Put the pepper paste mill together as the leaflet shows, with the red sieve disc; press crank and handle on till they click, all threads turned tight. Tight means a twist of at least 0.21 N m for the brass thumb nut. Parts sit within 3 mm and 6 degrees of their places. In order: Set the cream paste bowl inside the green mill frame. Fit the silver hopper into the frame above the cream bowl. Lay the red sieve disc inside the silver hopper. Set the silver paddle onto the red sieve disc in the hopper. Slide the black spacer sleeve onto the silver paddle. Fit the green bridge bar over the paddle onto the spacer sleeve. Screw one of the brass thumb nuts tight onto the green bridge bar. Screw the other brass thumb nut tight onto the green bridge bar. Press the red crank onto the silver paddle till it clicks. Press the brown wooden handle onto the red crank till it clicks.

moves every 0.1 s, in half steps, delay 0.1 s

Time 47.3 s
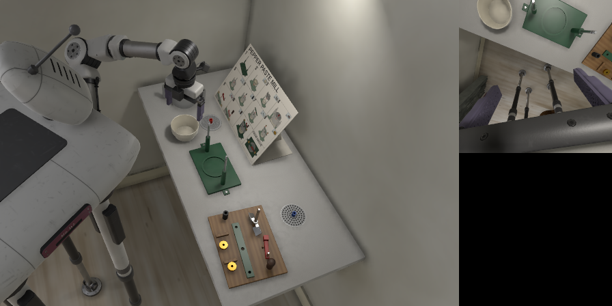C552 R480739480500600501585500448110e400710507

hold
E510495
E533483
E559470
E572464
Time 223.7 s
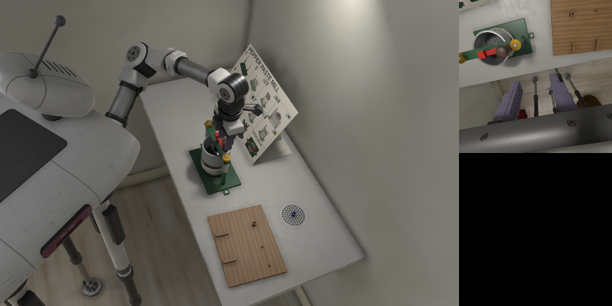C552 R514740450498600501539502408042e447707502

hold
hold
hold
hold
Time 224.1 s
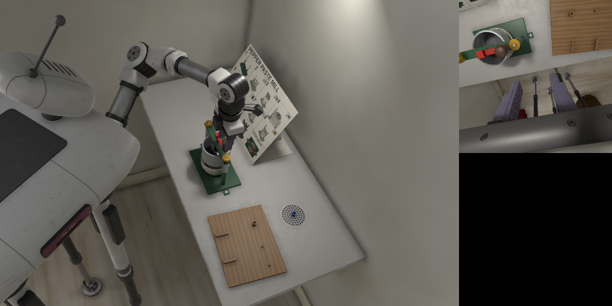C552 R514740450498600501539502408042e447706501

hold
hold
hold
hold
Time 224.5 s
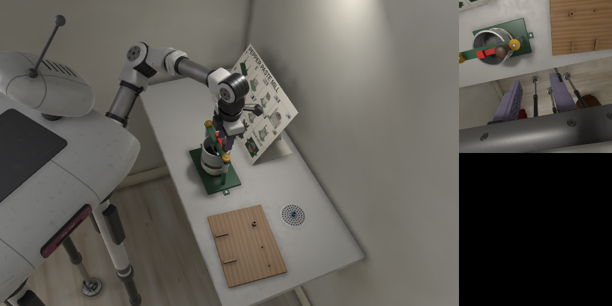C552 R514740450498600501539502408042e447707501

done
